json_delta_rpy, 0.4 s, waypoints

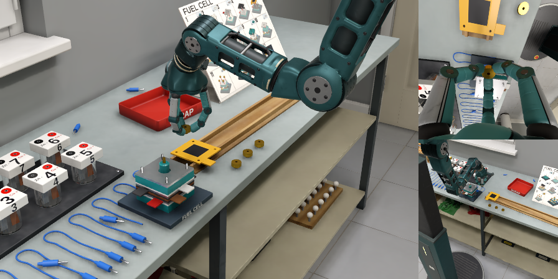R 509 20 139, 0 1 -100, -94 33 0, 17, tips 0 -16 150, 15 8 150, -15 9 151. Base. Camera -241 933 744, 53 -70 -48, -80 -60 0

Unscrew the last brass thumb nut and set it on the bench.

{"arm": {"position": {"x": -26.9, "y": -162.9, "z": -0.5}, "rotation": {"roll": -0.2, "pitch": 0.6, "yaw": -25.8}, "grip": 0.30, "thumb": {"thumb_x": 0.0, "thumb_y": 38.0, "thumb_z": -30.1}, "index": {"index_x": -45.0, "index_y": -26.0, "index_z": -50.9}, "middle": {"middle_x": 45.0, "middle_y": -26.0, "middle_z": -50.9}}, "base": {"forward": -0.1, "left": 0.0, "turn_left": 0.0}}
